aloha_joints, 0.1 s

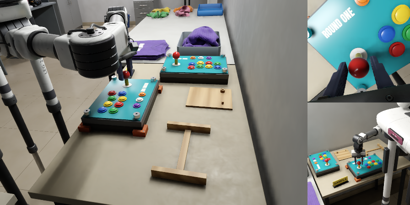R joints 21 90 -88 137 -88 92 133, 465 240 101, 0 -1 -100, -29 -96 1, 42. Torso joints 615. Base. Camera 881 -501 480, -32 79 -52, 94 34 -7
[0.370, 1.573, -1.544, 2.387, -1.544, 1.599, 2.313, 0.38, 0.615, 0.000, 0.000, 0.000]

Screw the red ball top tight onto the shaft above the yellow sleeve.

[0.371, 1.570, -1.540, 2.394, -1.549, 1.607, 1.830, 0.38, 0.614, 0.000, 0.000, 0.000]
